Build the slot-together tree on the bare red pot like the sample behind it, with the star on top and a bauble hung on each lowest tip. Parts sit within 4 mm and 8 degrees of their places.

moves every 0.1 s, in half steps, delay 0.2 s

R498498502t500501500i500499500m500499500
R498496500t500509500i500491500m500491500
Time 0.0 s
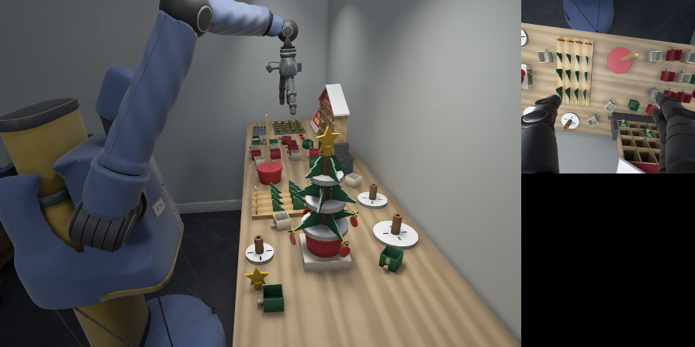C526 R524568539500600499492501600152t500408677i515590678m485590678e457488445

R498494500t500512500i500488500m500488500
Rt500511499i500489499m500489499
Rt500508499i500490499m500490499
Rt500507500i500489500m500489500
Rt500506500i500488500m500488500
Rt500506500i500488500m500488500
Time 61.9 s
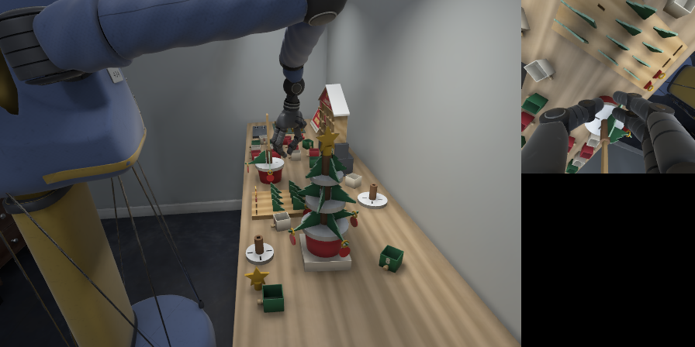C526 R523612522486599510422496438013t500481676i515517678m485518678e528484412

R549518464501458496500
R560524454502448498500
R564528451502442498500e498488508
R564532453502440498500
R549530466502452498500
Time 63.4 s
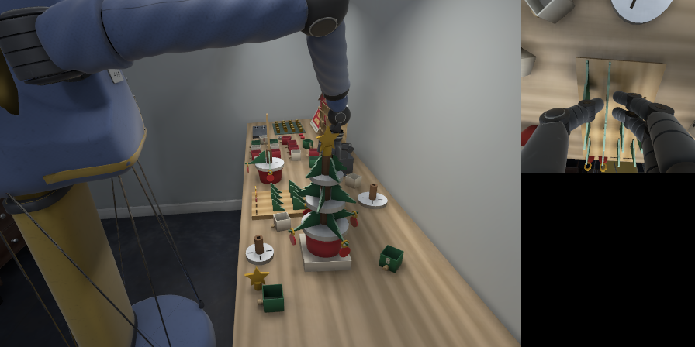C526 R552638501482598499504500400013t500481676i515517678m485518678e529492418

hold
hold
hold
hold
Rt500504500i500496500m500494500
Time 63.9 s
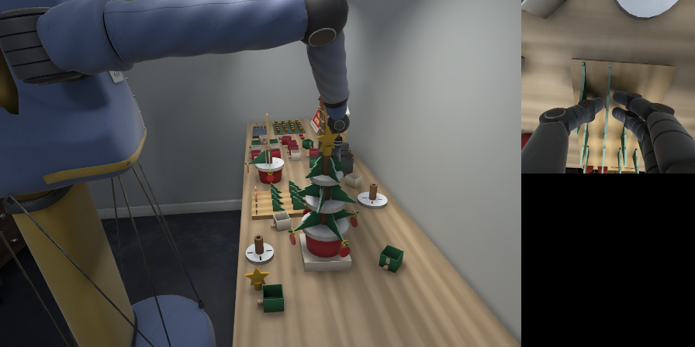C526 R552642501482598499504500400013t500481676i515517678m485518678e529494419

hold
Rt500504500i500495500m500494499
Rt500504500i500495500m500494499
Rt500504500i500495500m500494500
R500496500t500504500i500495500
R500488500t500503499i500497499m500498499
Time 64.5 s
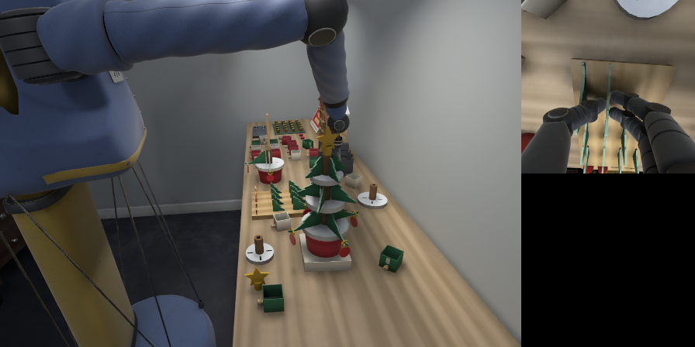C526 R552642501482598499504500400002t500486677i515512678m485511678e529494419

R498480502t500511495i500492496m500493496
R498466502t500519490i500487493m500487493
R498456502t500520489i500485492m500485492
R498456502t500520490i500485493m500484493
R493460503m500484493
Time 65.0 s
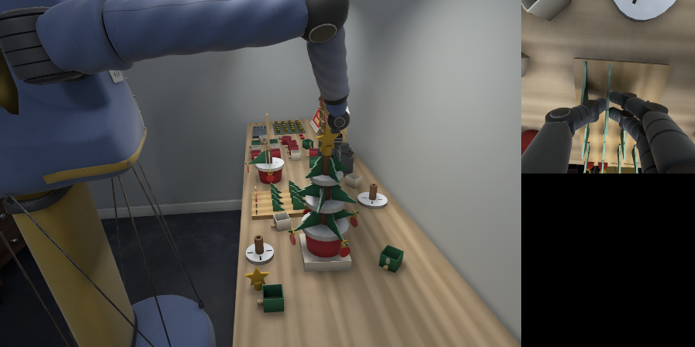C526 R553637501482598499504500400000t500488676i515509678m485509678e529490417

R479458501
R465454500
R457456499
R457464499
R453470500500500500500
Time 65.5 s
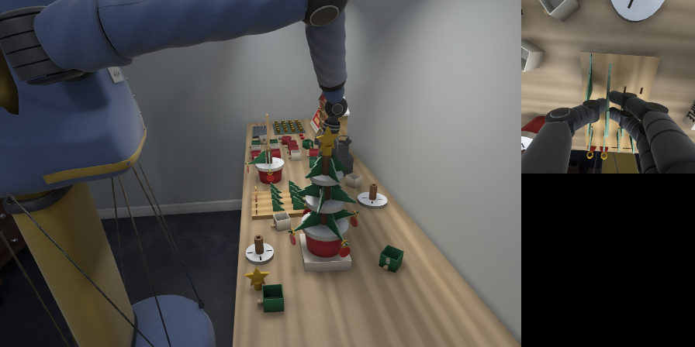C526 R548626500483598499504500400000t500489676i515509677m485509678e528482412

R443474499e497480485
R420478499498500500500
R400482500498500498500
R387492501
R387498501
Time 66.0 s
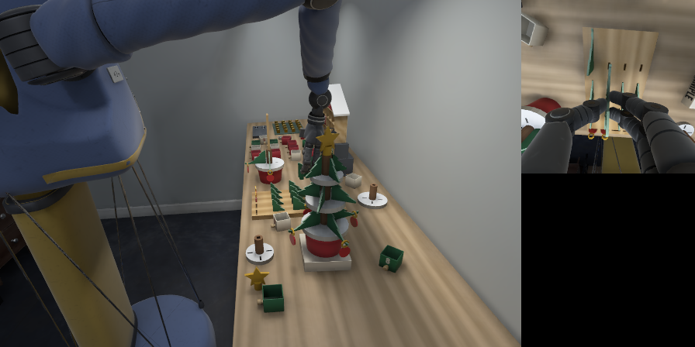C526 R531619499484599499504499400000t500489676i515509677m485509678e527477407

R403504501500500500500e501510506
R424504501
R432506503498500500500
R426508502
R407512502498500498500
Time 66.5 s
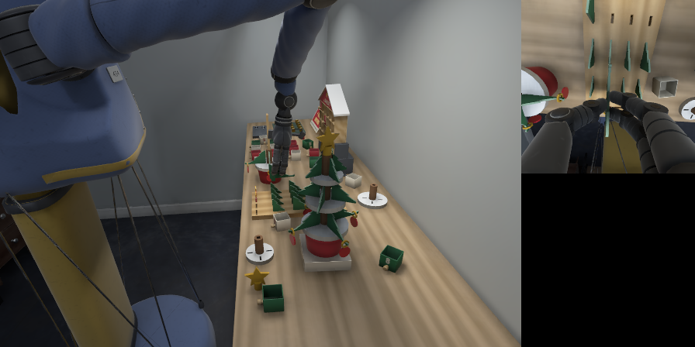C526 R505620499486599499504500400000t500489676i515509677m485509678e527478408

R391516500e504518530
R391518500499498496500
R403520501497498495500
R428522500497500495500
R451520499499500496500
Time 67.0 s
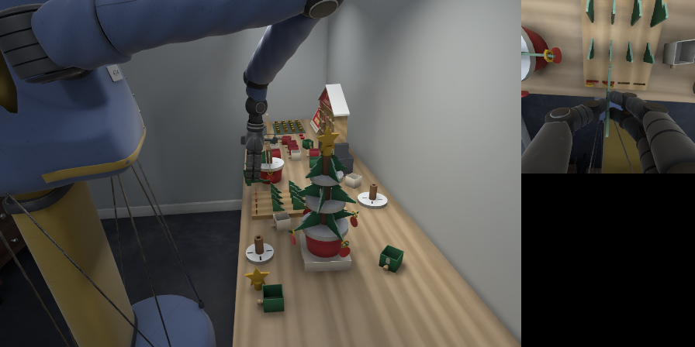C526 R480624498489599498505498400000t500489676i515509677m485509678e528483418

R462524498499500494500
R460532497498500491500
R469534499497500493500e497526540
R483532502
R492530500498500498500
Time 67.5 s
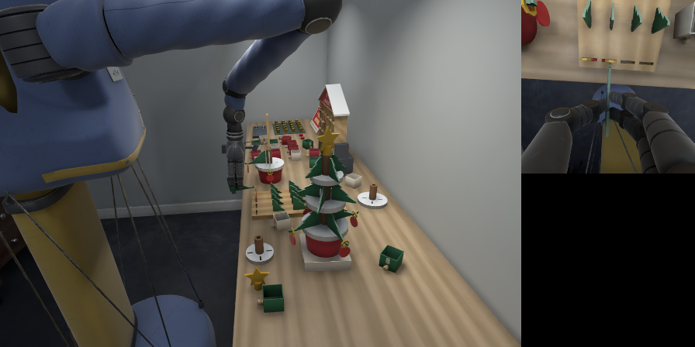C526 R467632497495600496504496400000t500489676i515509677m485509678e528490430

R496528499
R498518500
hold
hold
hold
